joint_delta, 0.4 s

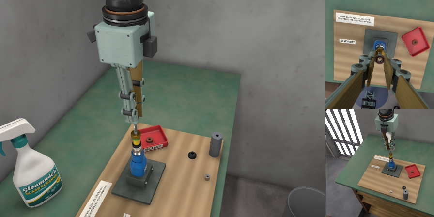R joints 1 28 95 0 56 -2, 795 -18 303, 0 0 -100, 0 -100 0, 21. Torso joints 148. Camera 555 454 727, 25 -74 -62, -95 -32 0

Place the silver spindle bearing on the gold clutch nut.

R500502501499497501480
